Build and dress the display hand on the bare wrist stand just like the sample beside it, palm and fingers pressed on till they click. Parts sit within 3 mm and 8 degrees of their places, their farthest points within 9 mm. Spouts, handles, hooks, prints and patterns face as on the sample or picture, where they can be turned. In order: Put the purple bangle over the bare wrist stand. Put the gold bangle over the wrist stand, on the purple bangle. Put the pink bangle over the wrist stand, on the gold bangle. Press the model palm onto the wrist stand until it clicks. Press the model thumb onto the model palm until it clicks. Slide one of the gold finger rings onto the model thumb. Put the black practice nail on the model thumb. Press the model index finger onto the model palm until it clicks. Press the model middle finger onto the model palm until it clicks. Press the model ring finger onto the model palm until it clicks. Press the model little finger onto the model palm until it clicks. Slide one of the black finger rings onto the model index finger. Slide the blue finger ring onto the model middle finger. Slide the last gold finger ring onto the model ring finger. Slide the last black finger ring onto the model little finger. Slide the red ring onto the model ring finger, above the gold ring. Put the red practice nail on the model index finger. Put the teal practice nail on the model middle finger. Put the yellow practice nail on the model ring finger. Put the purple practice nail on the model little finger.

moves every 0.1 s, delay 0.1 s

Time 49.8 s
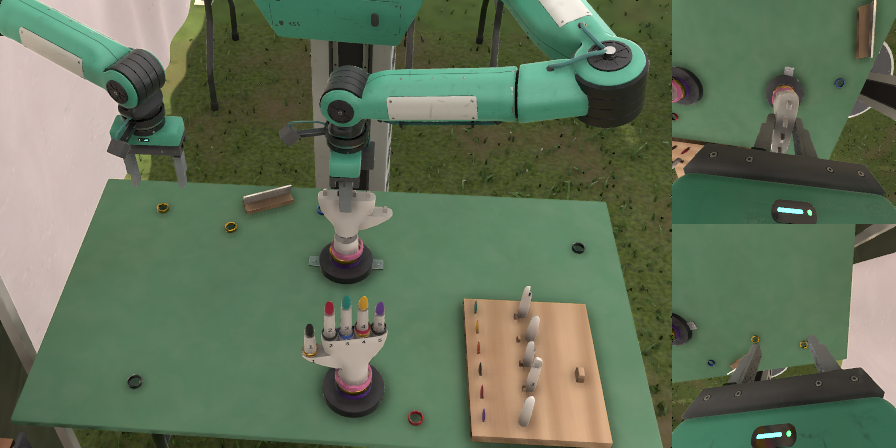C546 R419736500500600500400500507069e343667553 L499737491499600499506501600026e590666476

L501501501
hold
hold
L501504501
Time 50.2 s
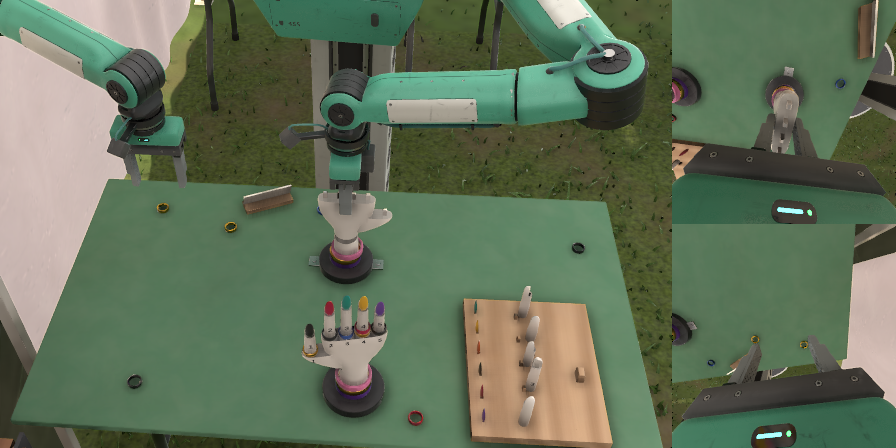C546 R419736500500600500400500507069e343667553 L499738491500600499506501600026e589666476

L501509501500500499500
L501511501
L501511501
L502514502
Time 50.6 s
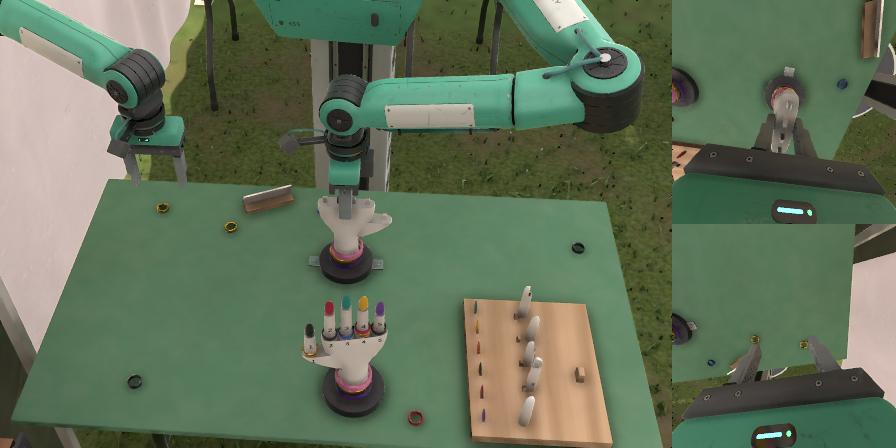C546 R419735500500600500400500507069e343666553 L499741491500600499506501600026e589668476

L502517502
L502518501
hold
hold
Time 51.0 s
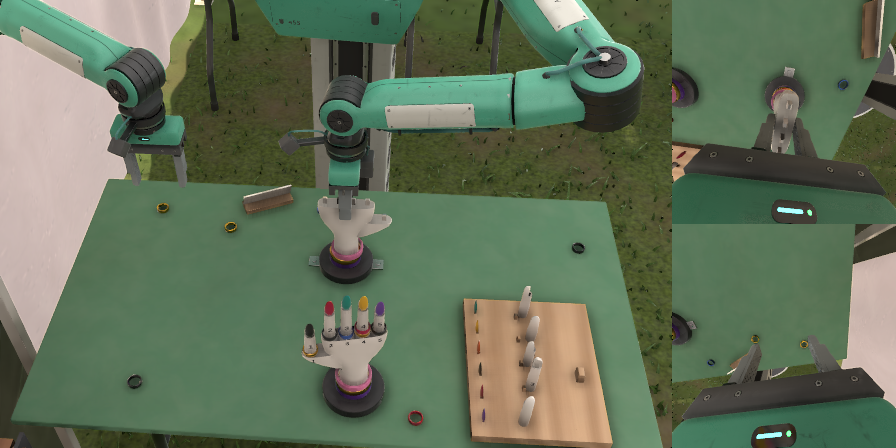C546 R419736500500600500400500507069e343667553 L499741491500600499506501600026e589668476

L502509502
L502502502
L502498502
L502496502
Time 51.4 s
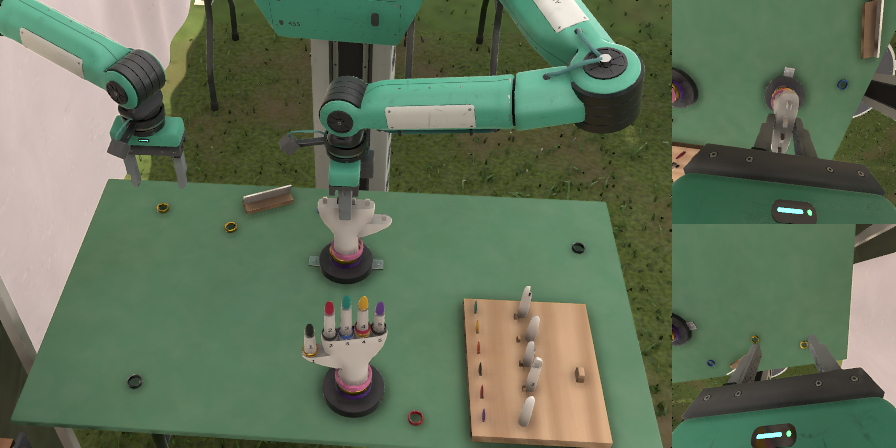C546 R418736500500600500400500507069e343667553 L499741491500600499506501600026e589668476

hold
hold
hold
hold
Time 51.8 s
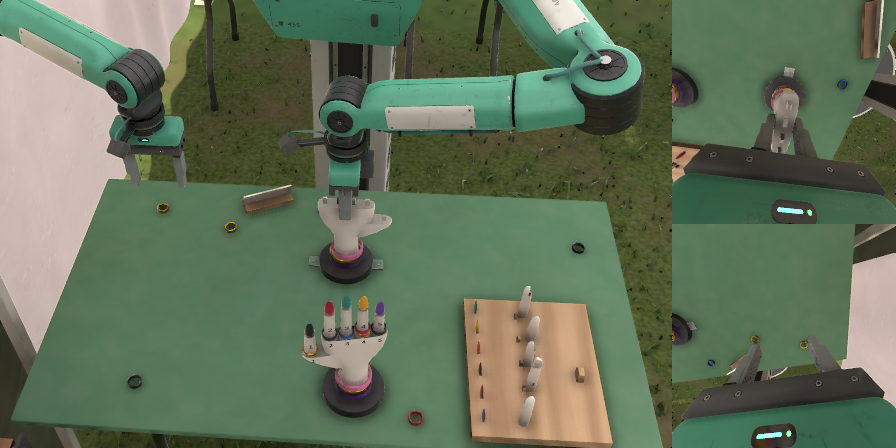C546 R418736500500600500400500507069e343666553 L499741491500600499506501600026e589668476

L501496502500500500520
hold
hold
hold
L501494500
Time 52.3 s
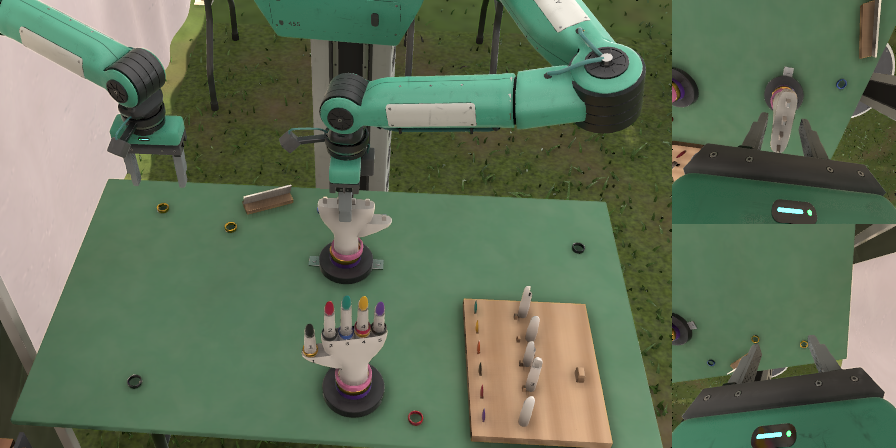C546 R419735500500600500400500507069e343666553 L499740491500600499506501600046e589668476

L501484500
L502476500
L503474500
L511478495
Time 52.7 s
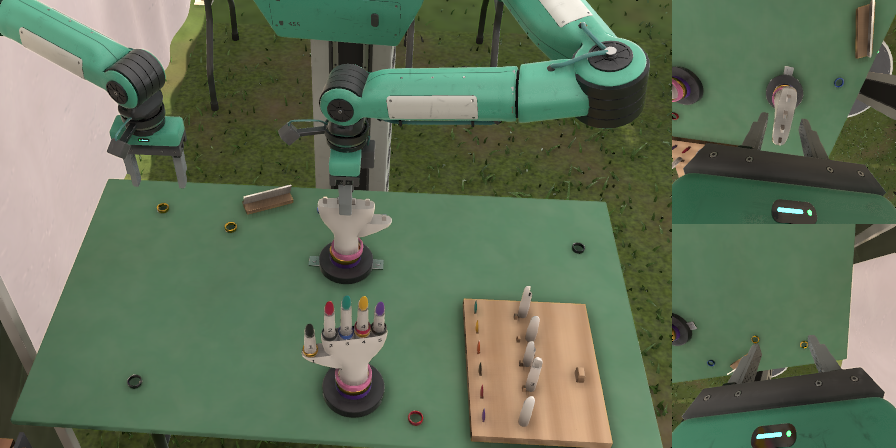C546 R419736500500600500400500507069e343667553 L500733491500600499506501600046e590663476

L523484487
L535492480500499500486
L544498475
L548502473e543497523
